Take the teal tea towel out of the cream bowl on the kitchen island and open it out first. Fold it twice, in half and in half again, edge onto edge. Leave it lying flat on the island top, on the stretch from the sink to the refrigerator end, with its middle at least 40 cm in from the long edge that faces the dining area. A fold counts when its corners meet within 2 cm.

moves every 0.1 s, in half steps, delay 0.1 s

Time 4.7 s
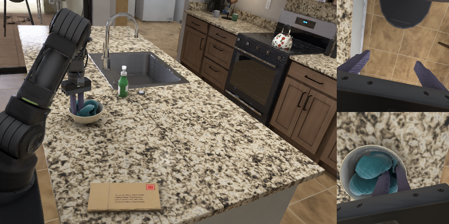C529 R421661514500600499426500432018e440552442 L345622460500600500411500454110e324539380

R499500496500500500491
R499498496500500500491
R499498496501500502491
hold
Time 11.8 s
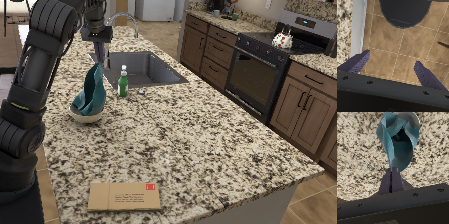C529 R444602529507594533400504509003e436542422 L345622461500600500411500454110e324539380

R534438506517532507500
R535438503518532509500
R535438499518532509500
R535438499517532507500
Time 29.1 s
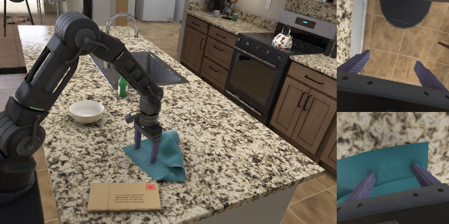C529 R498672468500600500436500577090e449549428 L345622460500600500411500454110e324540380

R467502528498538501500
R468502532500538500500
R471502533500536500500
R476502535500538500500
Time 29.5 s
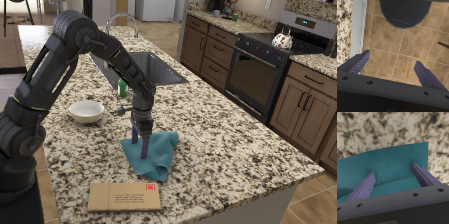C529 R492672475500600500460500591090e448549429 L345622460500600500411500454110e324540380

R479502539500538500500
R484502541500538500500
R489502542500538500500
R491502543500538500500
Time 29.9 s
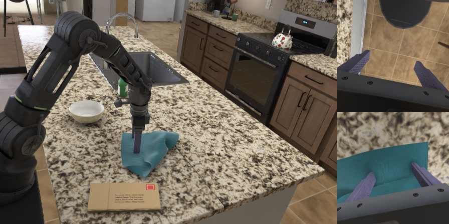C529 R488672484500600500487500599090e448550432 L345622460500600500411500454110e324540380

R496502544500538500500e512516523
R501502546500538500500
R508502548500538500500
R508502550500538500500
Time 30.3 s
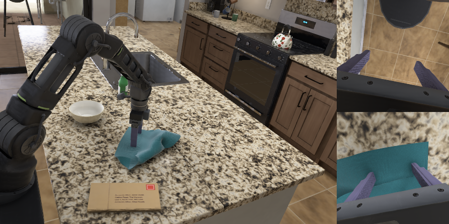C529 R488672494500600500515500599090e449553437 L345622460500600500411500454110e324539380

R514502548500538500500
R517502545500536500500
R521502544500538500500
R525502544500538500500
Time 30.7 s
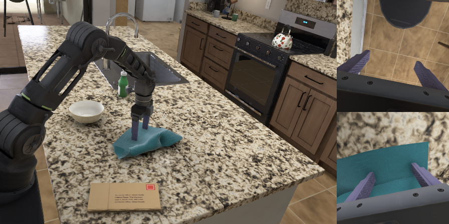C529 R491672505500600500541500591090e451559444 L345622460500600500411500454110e324539380

R531502542500538500500
R537502541500538500500
R539502540500538500500
R542502537500538500500
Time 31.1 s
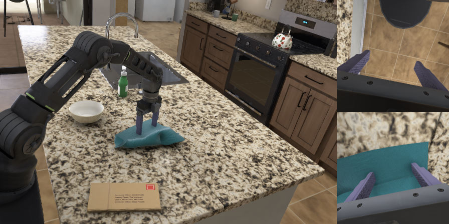C529 R499672514500600500565500576090e453566452 L345622460500600500411500454110e324539380

R539502535500536500500
R533502529500530500500
R523502520500522500500
R511502509500512500500
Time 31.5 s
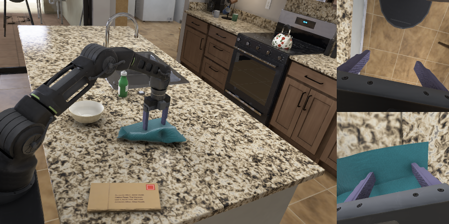C529 R506672522500600500581500558090e456577458 L345622461500600500411500454110e324539380

hold
hold
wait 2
R501488496500500500490
R501476496498496501490
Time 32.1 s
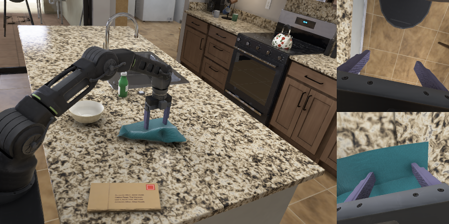C529 R507672523500600500583500556090e456579459 L345622460500600500411500454110e324539380

R505464496500488500473
R507462496500480500500
R506472494500472500500
R506484494500466500500
